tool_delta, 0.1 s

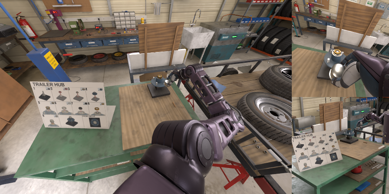R 148 414 523, -46 89 1, 3 1 100, 24, tips 13 13 104, 13 62 105, 5 38 53, -8 35 47, -18 35 43. Base. Head -57 47. Camera 1465, 0 73 68, 100 0 0

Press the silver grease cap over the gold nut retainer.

R521551501498500502485t502523495i503478494m500500500r500500500l500500500 B500500500
